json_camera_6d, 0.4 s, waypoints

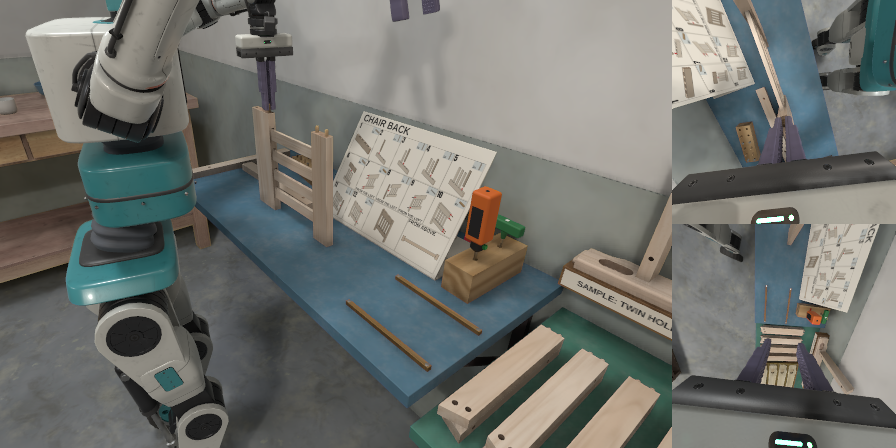R 109 -296 579, 21 88 42, 80 -40 45, 48. L -173 -307 1092, -1 87 49, -89 22 -40, 6. Base. Camera 563, 1 -87 -49
{"right": {"position": [0.109, -0.296, 0.579], "rotation": [-0.562, -0.247, 0.790, 0.802, -0.399, 0.445], "gripper": 0.048}, "left": {"position": [-0.173, -0.307, 1.092], "rotation": [0.454, 0.437, -0.777, -0.891, 0.216, -0.399], "gripper": 0.006}, "base": [0.000, 0.000, 0.000]}

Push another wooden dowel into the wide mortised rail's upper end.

{"right": {"position": [0.109, -0.296, 0.580], "rotation": [-0.562, -0.247, 0.790, 0.802, -0.399, 0.445], "gripper": 0.048}, "left": {"position": [-0.173, -0.306, 1.093], "rotation": [0.452, 0.437, -0.778, -0.892, 0.215, -0.397], "gripper": 0.017}, "base": [0.000, 0.000, 0.000]}
